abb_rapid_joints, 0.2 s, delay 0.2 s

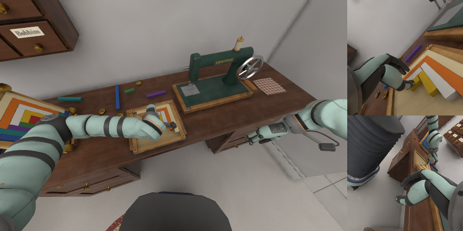R joints 18 84 -11 117 137 -80 -42, 399 -307 76, 0 0 -100, 0 100 0, 26, tips 13 20 104, 20 59 105, 6 59 105. L joints 68 44 -72 122 57 -132 150, 530 121 50, 32 10 -94, -89 -31 -33, 25, tips 13 -20 104, 20 -58 105, 5 -58 105. Torso joints 168. Base. Head 3 41. Camera 208 3 512, 57 4 -82, 5 -100 -1
T_ROB_R: MoveAbsJ [18.2,83.8,-11.1,116.7,136.8,-80.4,-41.8], vmax, fine, tool0;
T_ROB_R: g_MoveTo 25.6;
T_ROB_R: Set_thumb [12.7,20.5,104.2];
T_ROB_R: Set_index [20.4,58.9,105.2];
T_ROB_R: Set_middle [5.7,58.5,105.1];
T_ROB_L: MoveAbsJ [68.1,44.3,-72.0,121.6,56.8,-131.9,150.1], vmax, fine, tool0;
T_ROB_L: g_MoveTo 25.2;
T_ROB_L: Set_thumb [12.8,-20.2,104.1];
T_ROB_L: Set_index [19.6,-58.0,105.0];
T_ROB_L: Set_middle [5.0,-58.0,104.6];
Set_torso [168.2];
Set_base [0.0,0.0,0.0];
Set_head [3.0,41.4];

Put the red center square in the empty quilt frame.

T_ROB_R: Set_thumb [12.4,20.7,104.3];
T_ROB_R: Set_index [20.3,57.8,105.2];
T_ROB_R: Set_middle [5.6,57.7,105.1];
T_ROB_L: MoveAbsJ [74.3,53.9,-68.2,122.9,65.6,-107.0,124.7], vmax, fine, tool0;
T_ROB_L: g_MoveTo 51.2;
T_ROB_L: Set_thumb [12.8,-6.8,104.1];
T_ROB_L: Set_index [19.6,-71.6,105.0];
T_ROB_L: Set_middle [5.0,-71.6,104.6];
